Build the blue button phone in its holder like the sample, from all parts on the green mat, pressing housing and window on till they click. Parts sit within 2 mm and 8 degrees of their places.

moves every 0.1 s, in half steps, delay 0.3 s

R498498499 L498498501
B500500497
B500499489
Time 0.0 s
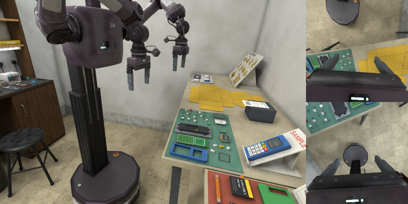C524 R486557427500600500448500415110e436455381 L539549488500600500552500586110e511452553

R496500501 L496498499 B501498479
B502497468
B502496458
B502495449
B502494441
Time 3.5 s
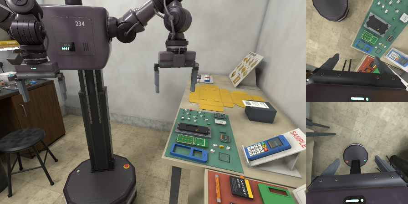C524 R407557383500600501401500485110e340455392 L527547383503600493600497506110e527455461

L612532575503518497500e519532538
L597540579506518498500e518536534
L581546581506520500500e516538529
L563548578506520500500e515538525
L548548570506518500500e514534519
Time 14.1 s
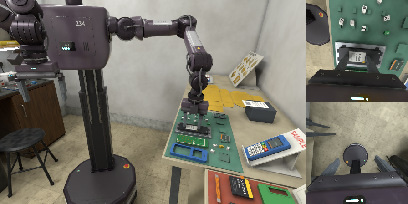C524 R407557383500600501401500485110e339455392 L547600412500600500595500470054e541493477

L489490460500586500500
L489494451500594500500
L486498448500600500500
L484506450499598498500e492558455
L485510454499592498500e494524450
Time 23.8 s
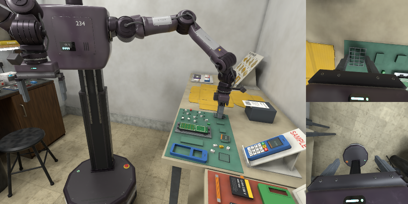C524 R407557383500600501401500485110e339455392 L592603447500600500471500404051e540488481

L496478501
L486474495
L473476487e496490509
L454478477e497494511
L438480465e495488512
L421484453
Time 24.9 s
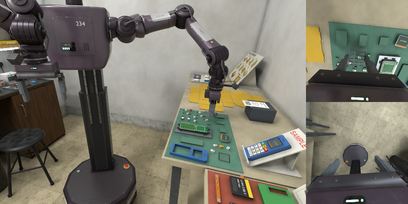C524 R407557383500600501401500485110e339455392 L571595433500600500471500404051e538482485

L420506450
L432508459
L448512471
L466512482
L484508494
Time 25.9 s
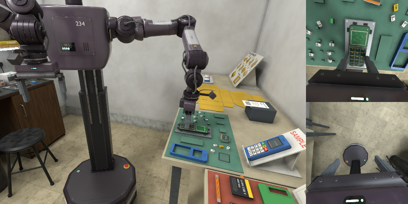C524 R407557383500600501401500485110e339455392 L542598414500600500471500404051e540493479

L498504501
L499506502
L499506502
hold
hold
hold
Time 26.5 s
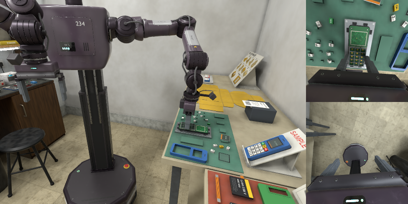C524 R407557383500600501401500485110e339455392 L542600414500600500471500404051e540494479

L497498503499500498514
L499498502499500498504
L499498502500500500500
hold
hold
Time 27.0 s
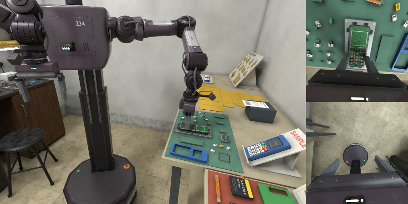C524 R407557383500600501401500485110e339455392 L542600414501600500471500404051e540494479

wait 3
L498490501
L500484500
L513484494500502500500
L530486488500504500494
L553488475500508500500
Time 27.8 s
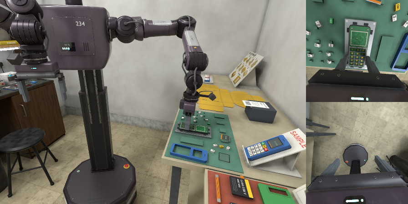C524 R407557383500600501401500485110e339455392 L542599414500600500471500404055e540493479

L573492463500510500500
L587498455500508500504
L595500453499508498500
L590504456499510498500
L581508461499510498500
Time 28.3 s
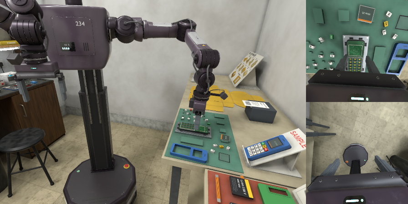C524 R407557383500600501401500485110e339455392 L556596407500600500466500406049e541503473

L559512473499508498500
L537514484499506498500
L519508493
hold
hold
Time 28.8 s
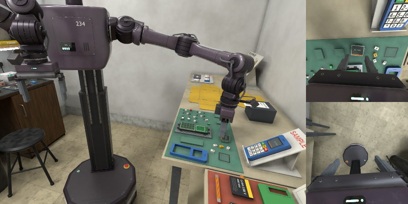C524 R407557383500600501401500485110e339455392 L578599397499600500458499409049e538516456

hold
L499504502501500498500
L499512502
L496512501
L496506501
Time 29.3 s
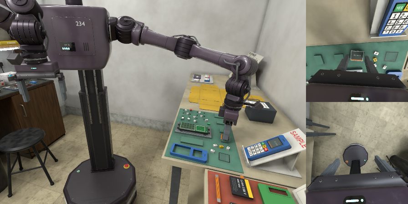C524 R407557383500600501401500485110e339455392 L580600396500600499458499409049e538517455

hold
L497498503
L497498503500500500490
hold
hold
hold
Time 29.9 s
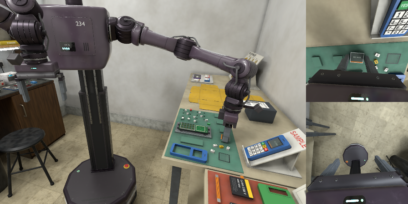C524 R407557383500600501401500485110e339455392 L580603396500600500458500409049e537518454

hold
hold
hold
hold
hold
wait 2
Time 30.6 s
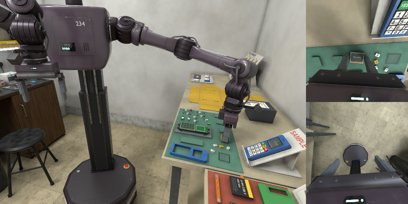C524 R407557383500600501401500485110e339455392 L580603396500600500458500409042e537518454

L497496503499500498496
hold
hold
L496498501
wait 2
L497488503
L493476504
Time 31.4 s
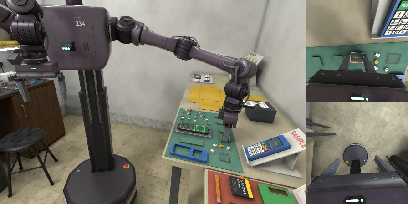C524 R407557383500600501401500485110e339455392 L580603396501600500458501409042e538518454

L474466518498494501500
L451462532499490502500
L430470546500488500500
L414486555500486500500
L417504552501486502500
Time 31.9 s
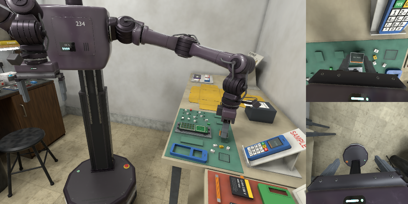C524 R407557383500600501401500485110e339455392 L575597399501600499461500408042e540513463

L433518541501488502500
L459518524
L484508511501498502500
hold
hold
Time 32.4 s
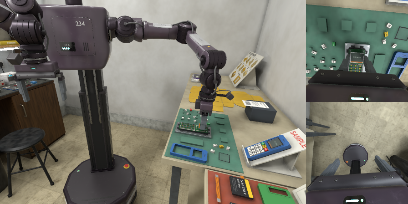C524 R407557383500600501401500485110e339455392 L556598410501600500471500404042e541499476

L499500502
L497504503
L497506503
L499506502
L499502502498498501500
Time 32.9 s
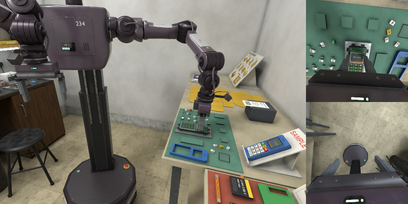C524 R407557383500600501401500485110e339455392 L556599410500600500471500404042e541500476

hold
hold
L499498502499500498514
L499498502499500498504
hold
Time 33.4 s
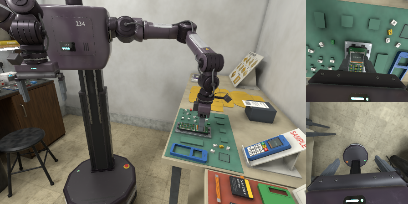C524 R407557383500600501401500485110e339455392 L556600410500600499472499404042e541499476

hold
hold
hold
hold
L498490501
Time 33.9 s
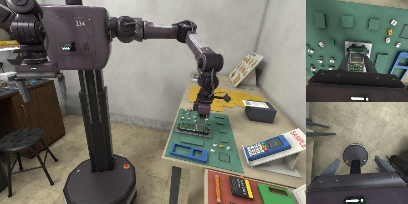C524 R407557383500600501401500485110e339455392 L556600410500600499472499404046e541499476

L502482508500502500500
L526480534500506500500
L553486562500510500471
L566506573500512500500
L563524572500512500500e497490513
L539520545500508500500e500502506
hold
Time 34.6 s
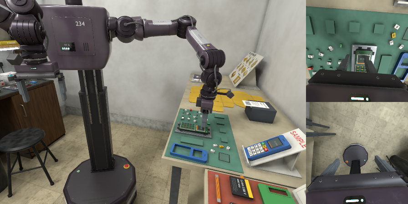C524 R407557383500600501401500485110e339455392 L564597419500600500467500406046e540490480

hold
hold
hold
hold
hold
